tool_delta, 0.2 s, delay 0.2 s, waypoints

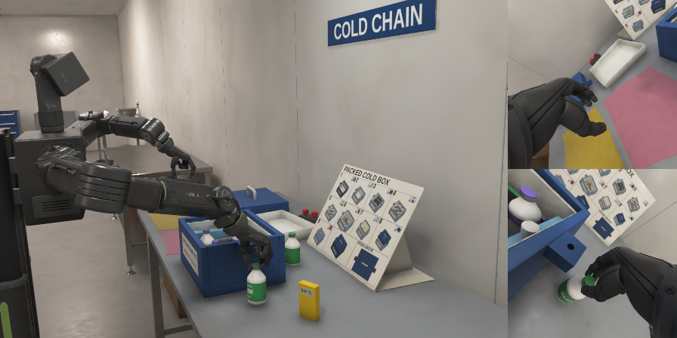R -12 458 1142, 0 100 0, 94 0 34, 15, tips 13 24 104, 19 52 105, 5 51 105, -9 34 49, -18 34 44. L -274 340 1730, 0 100 0, -94 0 -35, 39, tips 12 -14 105, 20 -65 105, 5 -66 105, -8 -34 55, -18 -33 50. Base. Camera 563, -1 18 98, 100 4 0

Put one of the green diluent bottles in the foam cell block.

R500500440500500499486t501518493i499491497m500491496r500501499l500501499 L500499500500500500499t500500500i500500500m500500500l500500500 B500501500
